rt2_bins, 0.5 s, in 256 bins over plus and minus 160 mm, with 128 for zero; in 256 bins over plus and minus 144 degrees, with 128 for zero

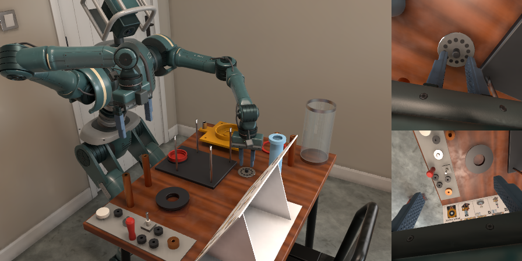R 365 -321 332, 0 0 -100, 0 100 0, 110. L 559 48 47, 1 0 -100, -97 -26 0, 29. Base. Camera 1029 -1024 818, -48 74 -47, 85 53 -4

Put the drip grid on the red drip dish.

0 128 128 128 128 128 128 0 128 129 115 128 128 128 187 128 128 128
